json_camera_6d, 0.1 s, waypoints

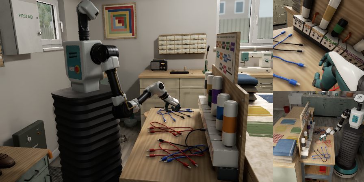R 251 148 1585, 5 91 41, 100 -2 -6, 13, tips 17 27 106, 17 67 107, 6 44 74, -10 40 66, -21 39 59. Base. Camera 593, -4 -97 -22
{"arm": {"position": [0.251, 0.148, 1.585], "rotation": [0.049, -0.416, 0.908, 0.998, -0.020, -0.064], "gripper": 0.013, "thumb": [0.017, 0.027, 0.106], "index": [0.017, 0.067, 0.107], "middle": [0.006, 0.044, 0.074], "ring": [-0.010, 0.040, 0.066], "little": [-0.021, 0.039, 0.059]}, "base": [0.000, 0.000, 0.000]}

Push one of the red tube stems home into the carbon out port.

{"arm": {"position": [0.226, 0.155, 1.594], "rotation": [-0.335, -0.357, 0.872, 0.942, -0.101, 0.320], "gripper": 0.013, "thumb": [0.018, 0.027, 0.106], "index": [0.018, 0.067, 0.108], "middle": [0.007, 0.044, 0.074], "ring": [-0.010, 0.040, 0.066], "little": [-0.021, 0.040, 0.058]}, "base": [0.000, 0.000, 0.000]}
